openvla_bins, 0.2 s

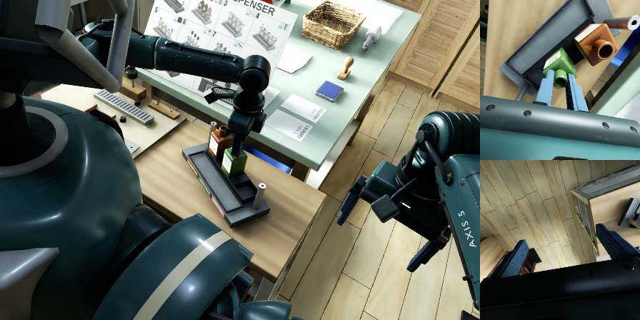R 213 122 588, -17 71 69, -78 -52 34, 110. L -5 -30 923, -17 70 69, 35 -62 71, 20. Base. Camera 1536, 16 -71 -69

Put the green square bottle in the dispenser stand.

128 128 128 128 128 128 255 128 131 131 128 128 128 0 128 128 128
